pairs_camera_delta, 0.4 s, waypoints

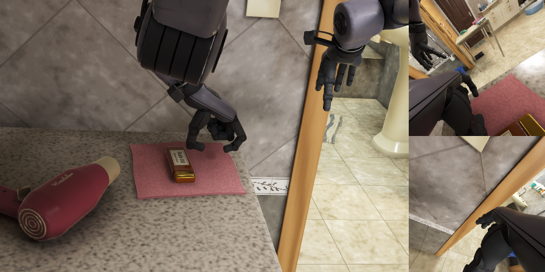R 266 -89 1129, -8 89 44, 14 -43 89, 96, tips 15 -12 123, 26 105 124, 5 106 125, -16 106 122, -40 102 103. L 18 30 1012, -8 89 44, -98 2 -21, 21, tips 15 -21 108, 23 -71 110, 5 -44 74, -11 -40 66, -27 -38 59. Camera 506, 8 -89 -44

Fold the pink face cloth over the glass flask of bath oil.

R: position x=+0 y=+0 z=+0 | L: position x=+31 y=+1 z=+9 rotation rx=+0.0 ry=+0.0 rz=+0.0 grip=-7 thumb thumb_x=+1 thumb_y=-5 thumb_z=-1 index index_x=+0 index_y=+8 index_z=-2 middle middle_x=+0 middle_y=+0 middle_z=-2 ring ring_x=+0 ring_y=+0 ring_z=-1 little little_x=+0 little_y=+0 little_z=+0
